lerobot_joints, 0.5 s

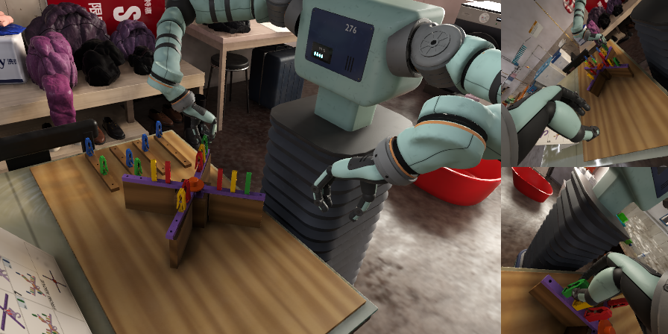R joints 61 62 -80 105 140 -79 -73, 325 -184 172, -2 2 -100, -73 69 3, 6, tips 13 26 104, 13 52 105, 6 38 53. L joints 38 87 -33 103 142 -78 -28, 416 337 341, 0 -1 -100, -34 94 -1, 31, tips 12 -18 104, 18 -61 105, 4 -62 105. Torso joints 359. Base. Camera 831 577 703, -56 -62 -55, -78 62 9
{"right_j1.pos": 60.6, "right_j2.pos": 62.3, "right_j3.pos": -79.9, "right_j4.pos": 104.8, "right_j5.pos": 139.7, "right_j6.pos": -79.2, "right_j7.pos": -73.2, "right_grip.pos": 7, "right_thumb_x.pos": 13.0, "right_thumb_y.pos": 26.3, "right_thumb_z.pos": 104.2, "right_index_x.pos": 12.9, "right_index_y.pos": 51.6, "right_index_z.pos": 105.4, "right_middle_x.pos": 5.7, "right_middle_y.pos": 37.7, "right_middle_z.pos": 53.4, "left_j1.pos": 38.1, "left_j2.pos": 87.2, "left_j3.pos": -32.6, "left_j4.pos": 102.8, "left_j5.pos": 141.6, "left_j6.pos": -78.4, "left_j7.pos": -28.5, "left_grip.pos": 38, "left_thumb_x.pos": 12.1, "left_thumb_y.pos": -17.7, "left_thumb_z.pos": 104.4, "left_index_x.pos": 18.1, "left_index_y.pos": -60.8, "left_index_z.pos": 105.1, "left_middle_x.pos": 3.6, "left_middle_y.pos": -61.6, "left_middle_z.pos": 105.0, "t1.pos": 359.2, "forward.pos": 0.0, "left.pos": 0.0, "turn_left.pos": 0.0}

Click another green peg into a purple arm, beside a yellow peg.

{"right_j1.pos": 59.5, "right_j2.pos": 62.3, "right_j3.pos": -79.5, "right_j4.pos": 104.0, "right_j5.pos": 140.0, "right_j6.pos": -79.0, "right_j7.pos": -74.9, "right_grip.pos": 0, "right_thumb_x.pos": 15.9, "right_thumb_y.pos": 52.3, "right_thumb_z.pos": 93.2, "right_index_x.pos": 17.9, "right_index_y.pos": 26.5, "right_index_z.pos": 93.3, "right_middle_x.pos": 5.7, "right_middle_y.pos": 37.7, "right_middle_z.pos": 54.4, "left_j1.pos": 38.2, "left_j2.pos": 87.1, "left_j3.pos": -32.6, "left_j4.pos": 102.7, "left_j5.pos": 141.6, "left_j6.pos": -78.5, "left_j7.pos": -28.4, "left_grip.pos": 38, "left_thumb_x.pos": 12.2, "left_thumb_y.pos": -17.5, "left_thumb_z.pos": 104.5, "left_index_x.pos": 18.1, "left_index_y.pos": -60.1, "left_index_z.pos": 105.1, "left_middle_x.pos": 3.6, "left_middle_y.pos": -61.7, "left_middle_z.pos": 105.0, "t1.pos": 359.1, "forward.pos": 0.0, "left.pos": 0.0, "turn_left.pos": 0.0}
